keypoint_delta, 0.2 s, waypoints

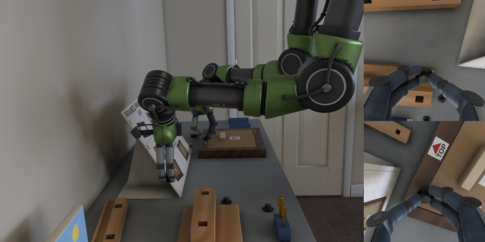R 66 404 1358, 7 100 3, 90 -7 42, 11, tips 0 -13 145, 12 15 147, -12 15 147. L -56 355 864, 0 100 0, 9 0 100, 11, tips 0 14 144, 12 -13 147, -12 -14 147. Base. Camera 476, -1 24 97, 100 6 0

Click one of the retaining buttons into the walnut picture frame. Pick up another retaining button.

R500501501509499506490500497t500506498i500494498m500491497 L500500500499500489501500510t500490496i500508497m500510496 B500500500
